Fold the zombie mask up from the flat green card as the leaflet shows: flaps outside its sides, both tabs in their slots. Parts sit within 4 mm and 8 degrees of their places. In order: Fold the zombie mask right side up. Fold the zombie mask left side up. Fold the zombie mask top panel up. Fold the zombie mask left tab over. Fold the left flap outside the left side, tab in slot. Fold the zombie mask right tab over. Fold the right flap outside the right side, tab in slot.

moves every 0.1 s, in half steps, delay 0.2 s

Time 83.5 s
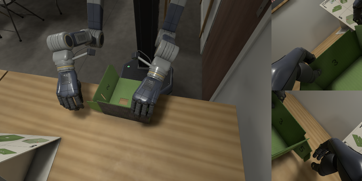C556 R430630327502598479514479403013t515533624i521561625m504561625r488562622l473564610e430629426 L487627313478590462544544578000t516459623i522444625m504448624r488449622l472448609e523632418

R504498500498506499500
R511498500499514497500
R515500499501514498500
R516500497
R515500499
R514500503
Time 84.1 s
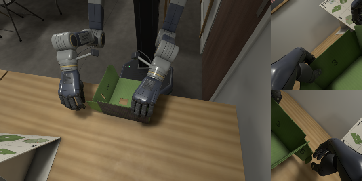C556 R432630327502598479506479402013t515533624i521561625m504562625r488562622l473564610e431629426 L487627313478590462544544578000t515459623i521444625m504448624r488449622l472448609e523632418

R514500503
R516500502
R515500499t501500500
R515500499
R516500497t502501500
